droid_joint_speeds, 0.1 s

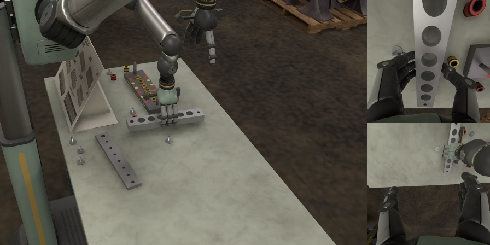R joints -36 138 48 111 -76 35 59, 488 -276 416, 0 0 -100, 0 100 0, 126, tips 0 -75 145, 23 74 147, 0 74 147, -23 74 147. L joints 76 -10 -106 73 -73 -10 77, 437 -122 55, 0 0 -100, 11 99 0, 46, tips 0 32 145, 23 -32 147, 0 -32 146, -23 -32 147. Torso joints 879. Base. Camera -77 -1306 1008, 36 71 -60, 91 -41 6

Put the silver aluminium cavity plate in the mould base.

[0.05, 0.02, 0.00, -0.04, -0.04, 0.06, -0.05, 0.00, 0.000, 0.000, 0.000, 0.000, 0.000, 0.000, 0.000, 0.000, 0.000, 0.000, 0.000, 0.000, 0.59, 0.35, -0.33, 0.96, 0.26, 0.36, -0.05, 0.75, 0.000, 0.000, 0.000, 0.000, 0.000, 0.000, 0.000, 0.000, 0.000, 0.000, 0.000, 0.000, -0.029, 0.000, 0.000, 0.00]
